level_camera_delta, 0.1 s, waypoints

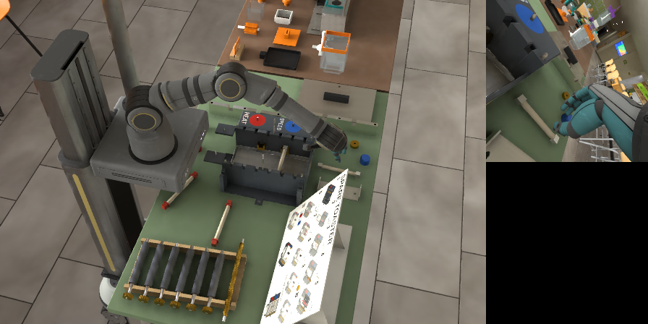R 264 1374 1172, 19 98 -7, 33 0 95, 23, tips 13 22 104, 18 57 105, 4 57 105. Base. Camera 1458, -2 77 64, 100 3 0

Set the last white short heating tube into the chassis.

R501539501500501499499t500500500i500500500m499500500 B500501500
